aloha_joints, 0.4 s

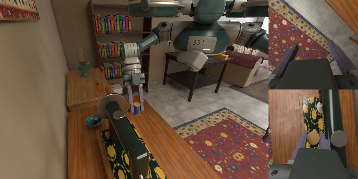R joints 51 42 -39 87 63 -82 -8, 464 -213 264, 36 26 -90, 57 -82 0, 28. L joints 58 46 -55 75 66 -94 22, 397 295 207, 0 0 -100, 0 -100 0, 80. Torso joints 643. Camera 849 -85 577, -82 -30 -48, -34 94 0
[1.016, 0.799, -0.967, 1.311, 1.159, -1.642, 0.381, 1.00, 0.899, 0.735, -0.685, 1.512, 1.104, -1.435, -0.136, 0.35, 0.643]

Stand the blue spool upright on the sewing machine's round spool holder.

[1.016, 0.799, -0.967, 1.311, 1.159, -1.643, 0.381, 1.00, 1.095, 0.692, -0.663, 1.126, 1.156, -1.466, -0.429, 0.00, 0.643]
